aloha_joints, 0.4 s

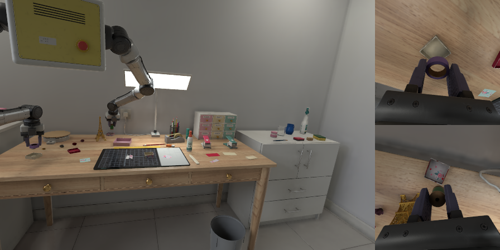R joints 41 42 -76 79 40 -47 47, 541 -301 860, 37 2 -93, 5 -100 0, 27. L joints -10 18 -31 109 9 -92 35, 279 157 842, 0 2 -100, 1 -100 -2, 40. Torso joints 542. Base. Camera -983 18 1221, 81 -55 -22, -55 -83 7
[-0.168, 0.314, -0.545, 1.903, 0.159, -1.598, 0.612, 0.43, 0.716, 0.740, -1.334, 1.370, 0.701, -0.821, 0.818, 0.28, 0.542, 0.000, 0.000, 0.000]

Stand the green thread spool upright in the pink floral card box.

[-0.167, 0.313, -0.544, 1.902, 0.161, -1.599, 0.612, 0.38, 0.765, 0.669, -1.356, 1.229, 0.771, -0.782, 0.737, 0.23, 0.542, 0.000, 0.000, 0.000]
